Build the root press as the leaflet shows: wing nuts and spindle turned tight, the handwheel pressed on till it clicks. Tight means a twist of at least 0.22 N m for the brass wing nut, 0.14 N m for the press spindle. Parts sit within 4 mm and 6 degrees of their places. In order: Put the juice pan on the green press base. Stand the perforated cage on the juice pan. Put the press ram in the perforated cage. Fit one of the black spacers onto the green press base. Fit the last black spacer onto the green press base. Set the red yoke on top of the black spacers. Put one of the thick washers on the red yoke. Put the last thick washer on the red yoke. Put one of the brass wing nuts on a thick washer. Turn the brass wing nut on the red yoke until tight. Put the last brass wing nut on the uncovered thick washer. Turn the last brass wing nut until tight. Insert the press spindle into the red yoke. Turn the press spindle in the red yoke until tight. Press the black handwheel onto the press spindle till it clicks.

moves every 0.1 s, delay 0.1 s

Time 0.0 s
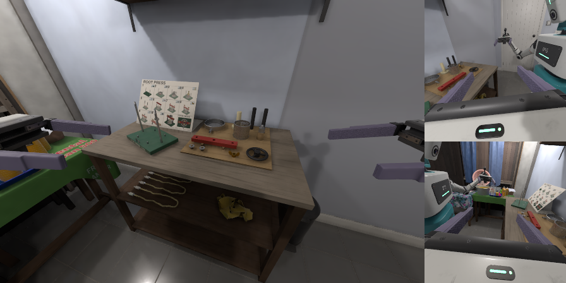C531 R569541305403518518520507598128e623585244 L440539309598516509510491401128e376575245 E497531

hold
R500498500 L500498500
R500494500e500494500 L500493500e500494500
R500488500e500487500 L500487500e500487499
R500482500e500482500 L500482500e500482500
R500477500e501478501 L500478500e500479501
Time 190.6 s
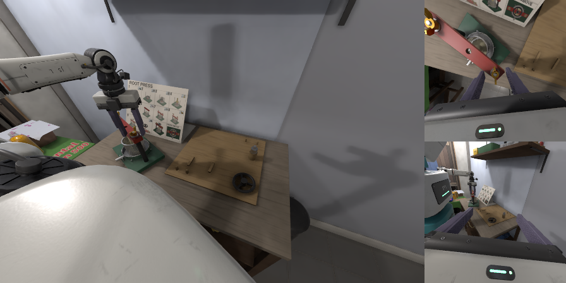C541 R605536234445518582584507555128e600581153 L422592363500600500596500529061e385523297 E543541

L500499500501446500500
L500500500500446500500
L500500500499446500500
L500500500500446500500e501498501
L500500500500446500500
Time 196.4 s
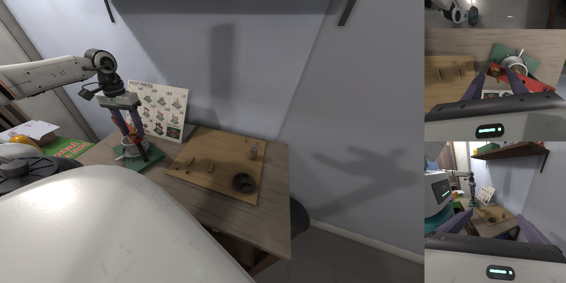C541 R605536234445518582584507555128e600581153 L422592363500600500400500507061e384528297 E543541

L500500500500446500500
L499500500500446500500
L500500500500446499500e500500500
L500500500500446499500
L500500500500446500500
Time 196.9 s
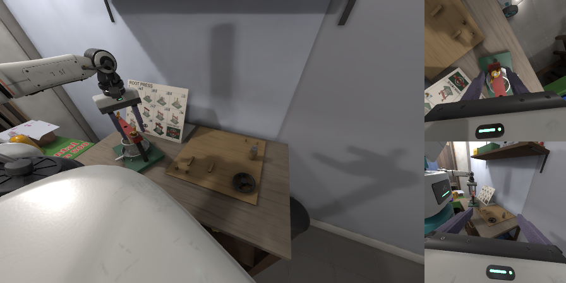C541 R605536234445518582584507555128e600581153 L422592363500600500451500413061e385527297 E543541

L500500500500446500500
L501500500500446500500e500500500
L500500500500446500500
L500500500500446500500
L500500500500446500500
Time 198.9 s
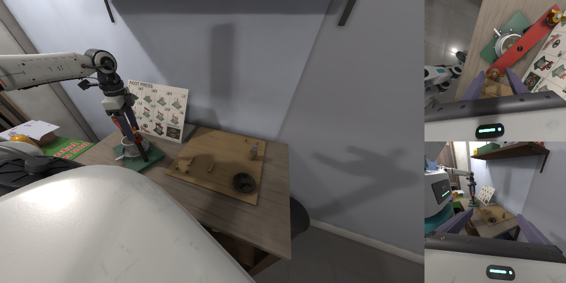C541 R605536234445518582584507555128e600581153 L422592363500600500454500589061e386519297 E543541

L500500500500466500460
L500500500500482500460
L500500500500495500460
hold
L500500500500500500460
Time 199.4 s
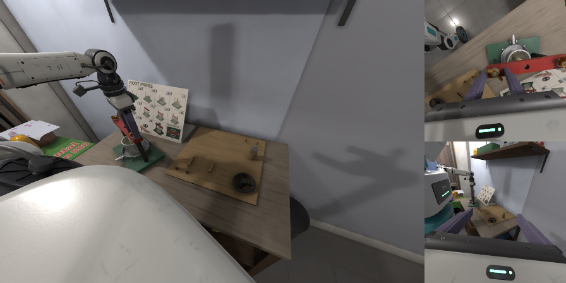C541 R605537234445518582584507555128e600581153 L422592363500600500428500570031e386519297 E543541

L500500500500500500478
hold
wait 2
L499500500500514500500
L499500500500529500500
L499500500500540500500
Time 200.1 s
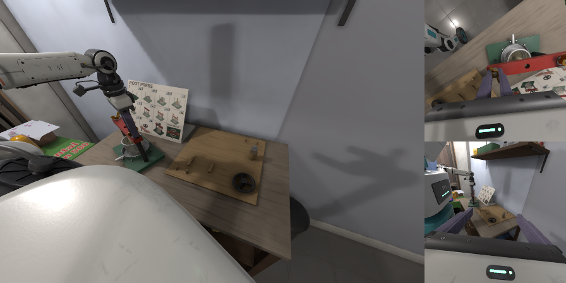C541 R605537234445518582584507555128e600581153 L422592363500600500445500583018e386519297 E543541

L499500500500548500500e499506501
L499500500500552500500
L499500501500553500500
L499500501500553500500
L499500501500553500500e499506501
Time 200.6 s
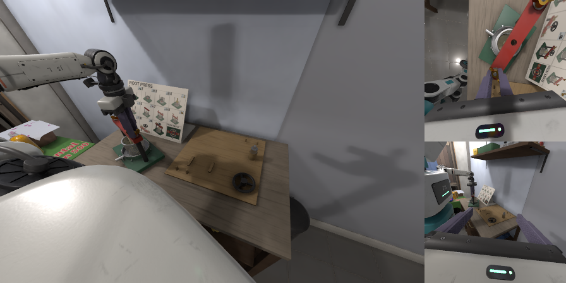C541 R605536234445518582583507555128e600581153 L422592363500600500527500596018e386521297 E543541

L499500501500553500500
L499500501500553500500
L499500501500553500500
L499500501500553500500e499506501
L500500501500553500500
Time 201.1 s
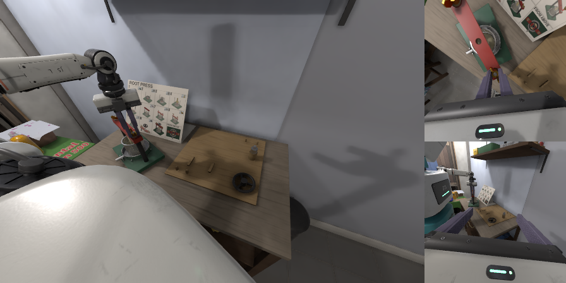C541 R605536234445518582584507555128e600581153 L422592362500600500596500528018e385524297 E543541

L500500501500553500500
L500500501500553500500
L500500501500553500500e499505500
L500500501500552500500
L500500501500552500500
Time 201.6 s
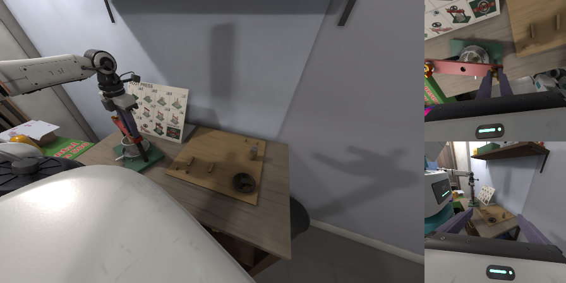C541 R605536234445518582584507555128e600581153 L422592362500600500568500427018e385525297 E543541

L500500501500553500500
L501500501500553500500e499505500
L501500501500552500500
L501500501500552500500
L501500501500553500500
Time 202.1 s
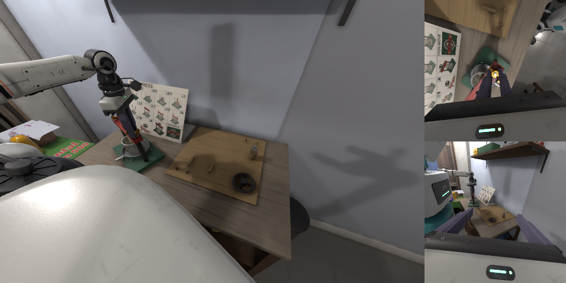C541 R605536234445518582584507555128e600581153 L422592363500600500475500403018e385527297 E543541

L501500500500553500500e500503501
L501500500500553500500
L501500500500553500500
L500500500500552500500
L500500500500551500500e500504501
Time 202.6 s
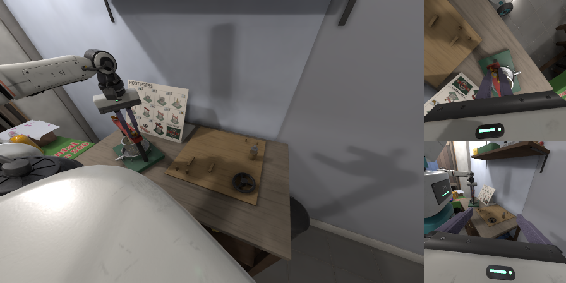C541 R605536234445518582584507555128e600581153 L422593363500600500408500461018e385527297 E543541

L500500500500544500500
L500500500500533500540
L500500500500518500540
L500500500500506500540
L500500500500500500535
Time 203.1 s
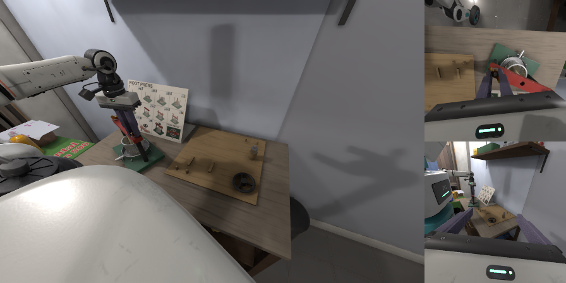C541 R605536234445518582584507555128e600581153 L422592363500600500402500520038e384528297 E543541

hold
hold
hold
hold
hold
L500500500500488500500
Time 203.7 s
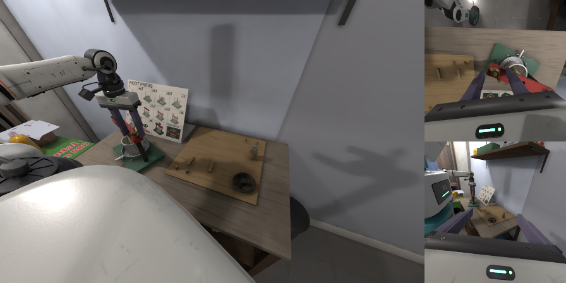C541 R605536234445518582584507555128e600581153 L422592363500600500402500519062e384528297 E543541

L500500500500475500500
L500500500500465500500e500502501
L500500500500457500500
L500500500500454500500
L500500499500453500500
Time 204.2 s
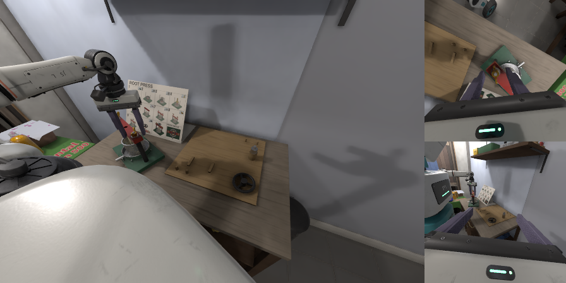C541 R605537234445518582584507555128e600581153 L422593363500600500408500460062e385528297 E543541

L500500500500453500500
L500500500500453500500e500500500
L500500500500453500500
L500500500500453500500
L500500500500453500500
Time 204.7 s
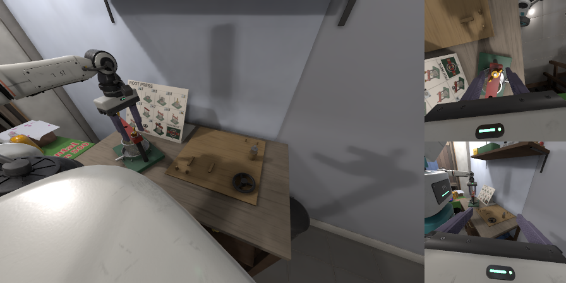C541 R605537234445518582584507555128e600581153 L422593363500600500474500403062e385527297 E543541

L500500500500454500500
L500500501501454500500e500501500
L500500500501454500500
L501500500500461499500
L500500500500470500460
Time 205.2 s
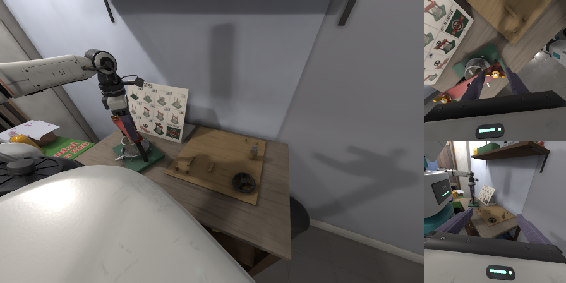C541 R605536234445518582584507555128e600581153 L422592363500600500563500422062e385525297 E543541

L500500500500484500460
L500500500500496500460
hold
L500500500500500500460
L500500500500501500490
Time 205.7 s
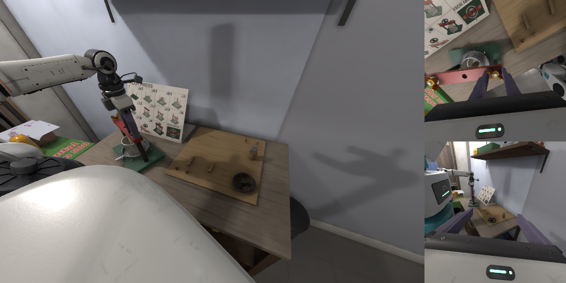C541 R605536234445518582584507555128e600581153 L422592363500600500574500432019e385525297 E543541

L500500501500501500490
L500500501500501500490
L500500501500501500491
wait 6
L500500501500504500500
L500500501500506500500
L500500501500508500500
L500500501500509500500
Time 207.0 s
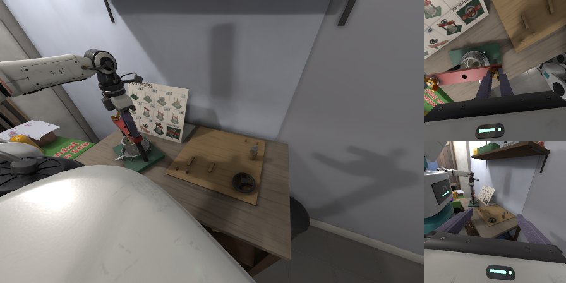C541 R605536234445518582584507555128e600581153 L422592363500600500571500430019e385525297 E543541

hold
hold
L500500500500500500500
hold
hold
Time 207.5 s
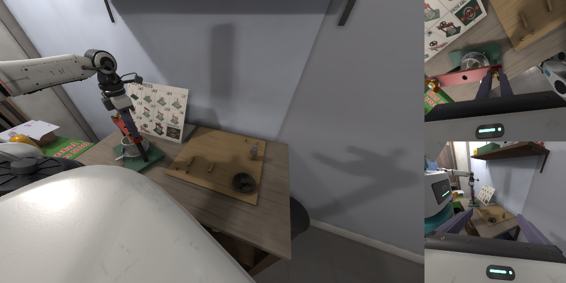C541 R605536234445518582584507555128e600581153 L422592363500600500570500429019e385525297 E543541

hold
L500500500500501500531
hold
hold
hold
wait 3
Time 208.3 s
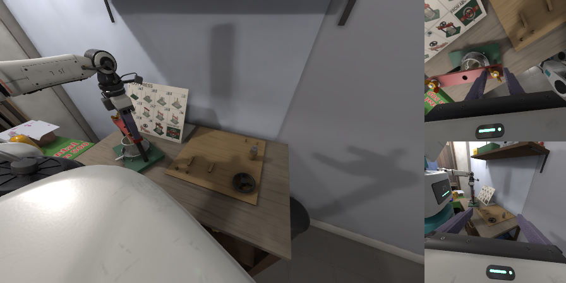C541 R605536234445518582584507555128e600581153 L422592363500600500569500428050e385525297 E543541

hold
L500490500500504500500
L501478501
L510468502501501500500
L522464504503498501508
L538473508508496502500
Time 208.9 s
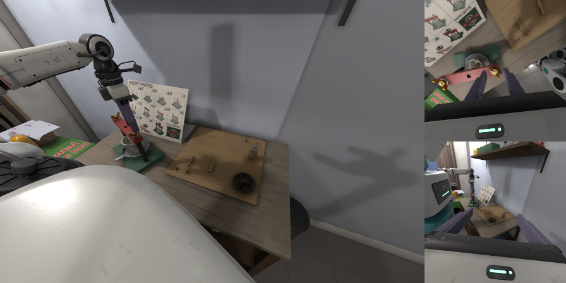C541 R605536234445518582584507555128e600581153 L429578364499600504568503427050e386525300 E543541

L551486511514494501500
L558494513521492499500e508509516
L559498514525491496500e507508513
L557502513527491492500e505506509
L556506511526492488500
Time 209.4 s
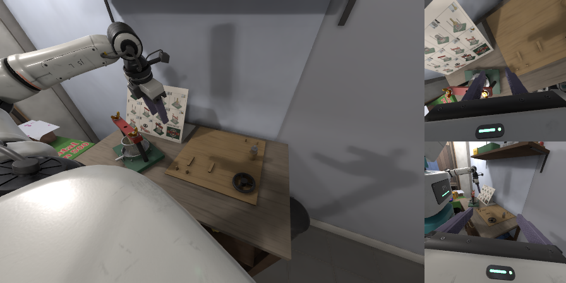C541 R605536234445518582584507555128e600581153 L457576370500591541579525443058e391529309 E543541

L559507509523493484500
L561509508519494481500
L562511506512495479500
L562512503504495479500
L561515501494494482500
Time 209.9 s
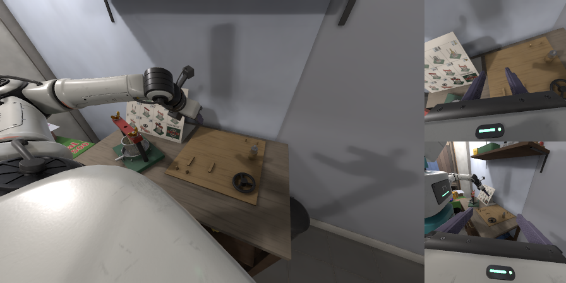C541 R605536234445518582584507555128e600581153 L494582374524572565592505461058e401538321 E543541

L560517500486494487500
L558519498480493492500e559528534
L556521496475492497500e568523530
L553522495473492502500
L549524493473492506500
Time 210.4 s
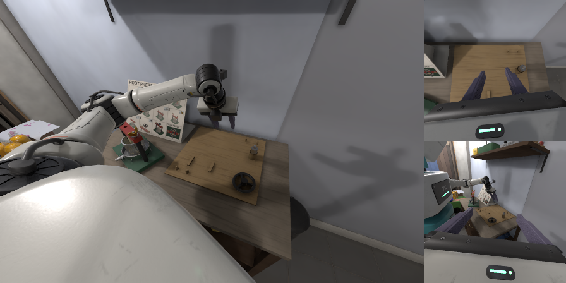C541 R605536234445518582584507555128e600581153 L525593372520592532597486479058e436553338 E543541

L544524494477493508500
L541523496481493509500
L538524497485493509500
L536525498489494507500
L533524500493495506500
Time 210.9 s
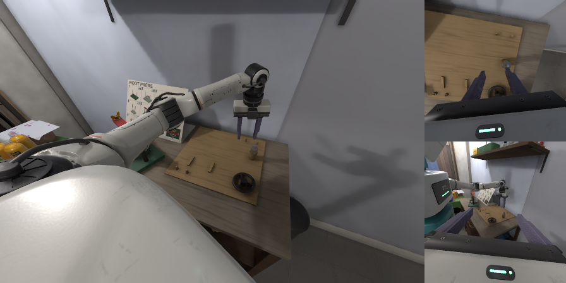C541 R605536234445518582584507555128e600581153 L546607369502600502600498495058e475554337 E543541

L526520502497496503500
L518515503499498501500
L509508503
hold
hold
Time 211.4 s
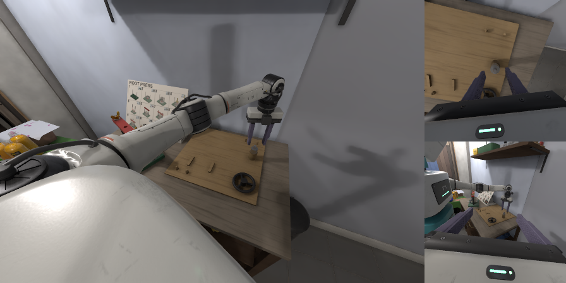C541 R605536234445518582584507555128e600581153 L553612370500600500600500497058e489552332 E543541

hold
L499508500
L500516500
L500521500
L500521500501500500500
